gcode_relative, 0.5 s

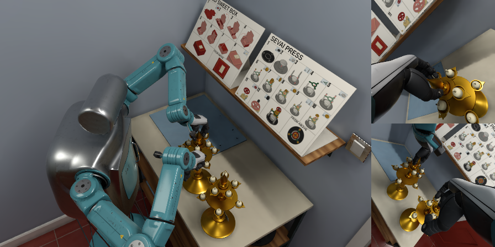R 408 -108 410, 0 0 -100, 62 78 0, 30, tips 15 15 107, 16 78 107, 6 43 74. L 423 132 348, 0 0 -100, -69 -72 0, 31, tips 15 -24 124, 24 -69 125, 7 -70 125. Base. Camera 415 -790 1347, -4 71 -71, 100 5 -1

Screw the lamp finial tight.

T1 G91 G1 X0.0 Y0.0 Z0.0 A0.0 B0.0 C0.0 S30.3
T2 G91 G1 X0.4 Y0.1 Z0.0 A-0.2 B0.1 C-21.0 S10.0
T2 M100 (thumb) 0.2 -8.9 -1.0
T2 M100 (index) -0.5 5.4 0.1
T2 M100 (middle) -0.5 6.1 -0.9
